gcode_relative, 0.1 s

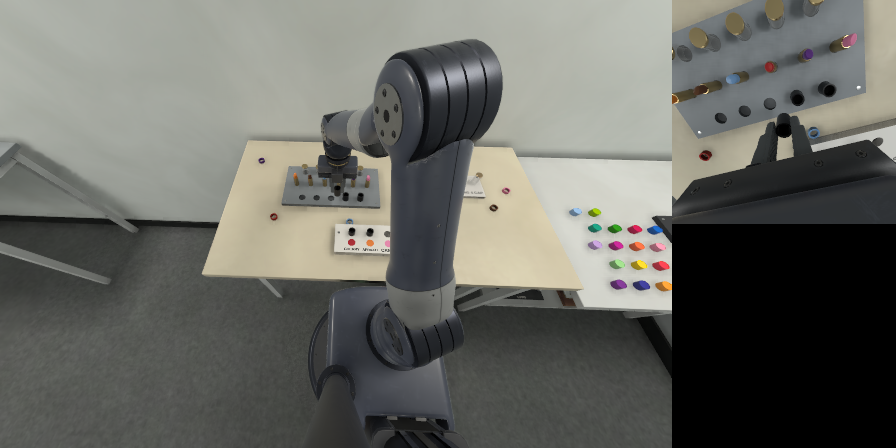R 473 169 92, 0 0 -100, 0 -100 0, 21. Base. Camera 8 157 664, 50 2 -87, 4 -100 0

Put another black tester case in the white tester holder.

G91 G1 X-14.8 Y-19.7 Z-1.1 A0.0 B0.0 C0.0 S0.0
